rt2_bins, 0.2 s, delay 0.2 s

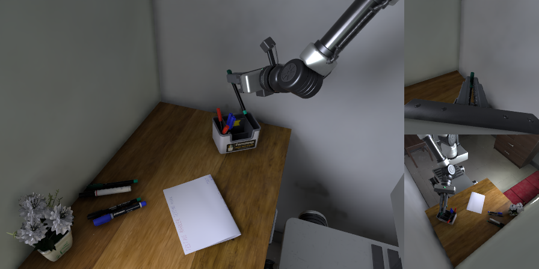R 518 -334 238, 68 -60 -42, -66 -75 0, 11. Camera 343 445 670, 26 -73 -64, -94 -34 1

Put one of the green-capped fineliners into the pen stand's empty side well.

0 124 120 116 123 125 119 254
